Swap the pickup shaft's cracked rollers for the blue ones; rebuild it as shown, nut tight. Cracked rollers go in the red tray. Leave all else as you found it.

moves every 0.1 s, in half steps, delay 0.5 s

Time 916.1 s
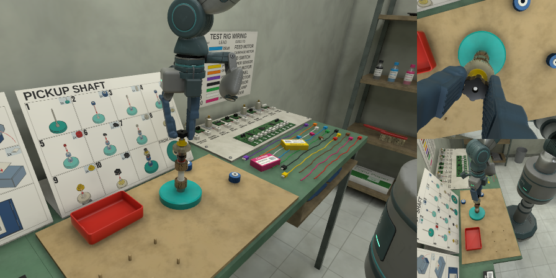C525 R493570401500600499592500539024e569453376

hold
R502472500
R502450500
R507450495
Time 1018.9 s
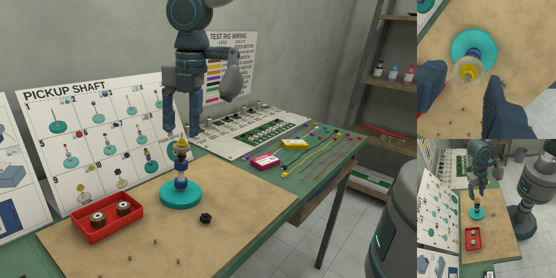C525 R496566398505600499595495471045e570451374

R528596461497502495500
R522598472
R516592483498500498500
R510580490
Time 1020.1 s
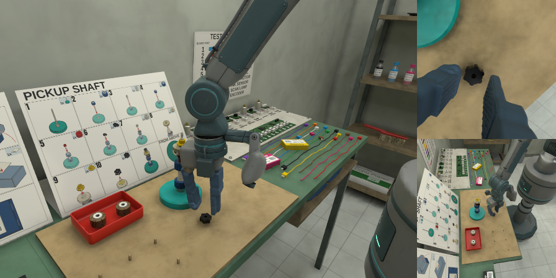C525 R510604375510599497595489470030e558462367

R502522500
R502526500
R502522500
R502514500
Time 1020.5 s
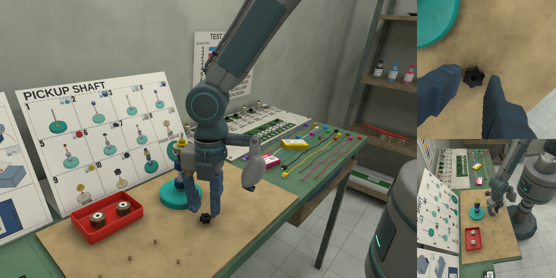C525 R510605375510599497595490470030e557462368

R502508500
hold
R500500502
R500498502500498500492
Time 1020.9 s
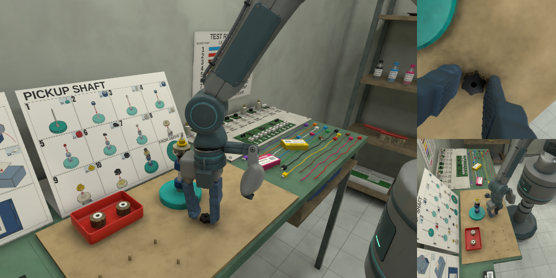C525 R510610375510599497595489470030e555465368

hold
hold
hold
hold
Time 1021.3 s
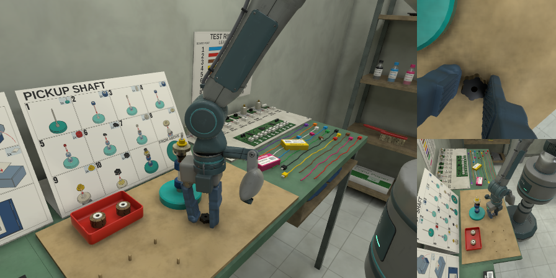C525 R510612375510599497595489470030e554467368

hold
hold
hold
hold
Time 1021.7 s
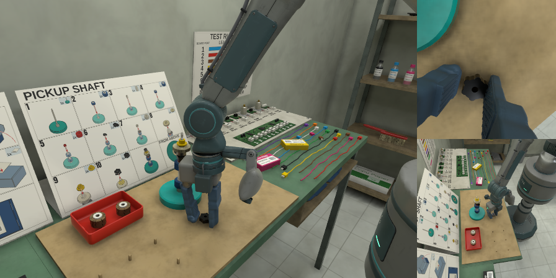C525 R510612376510599497595489471030e553467368

hold
R504470501
R504440503500498502500
R498418512500482500500
R489412522500460498500
R479408532500434498500
R475406542500414500500
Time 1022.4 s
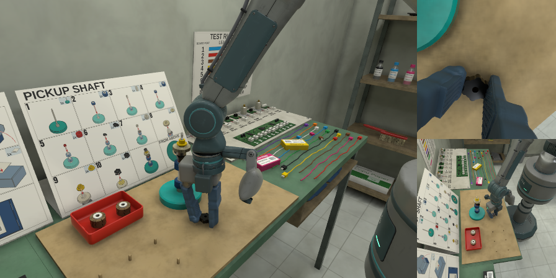C525 R510612376510599497595489471025e554467368

R474408546502406500500
R474412546502406500500
R472416547502412500500
R470422547502422498500
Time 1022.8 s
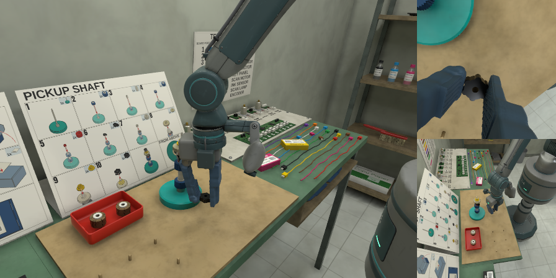C525 R509596378510599499598490485025e561458368

R473436543502442498500
R478452538502462500500
R484476529500482502500
R490494520500494502500
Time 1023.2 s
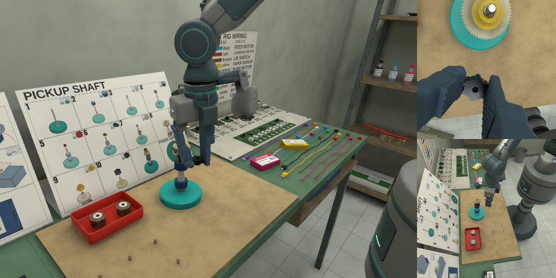C525 R503577387509600505585490551025e568451368

R496502511
hold
hold
hold
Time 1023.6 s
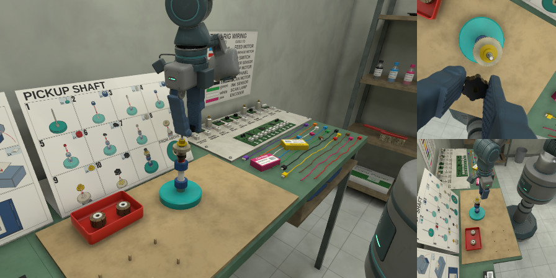C525 R497563397506599509554489583025e571449370

R496504507
R491510514
R491512514
R494510511
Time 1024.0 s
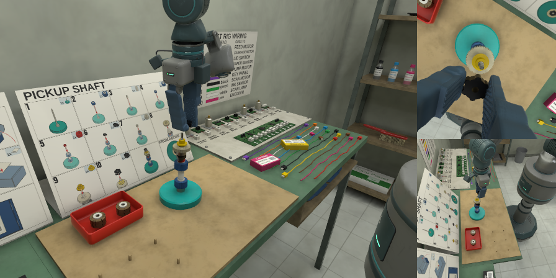C525 R495563400505599509552490585025e571450372

R499508506
R502508500
R502508498
R502506500
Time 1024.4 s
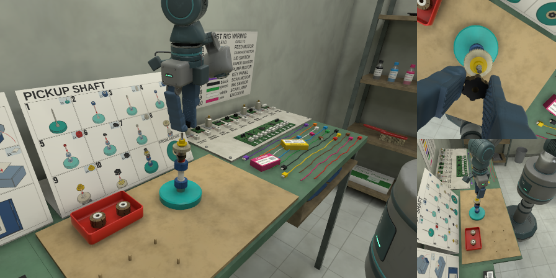C525 R494564401505599509552490585025e569452373

R502502500
hold
hold
R504504501
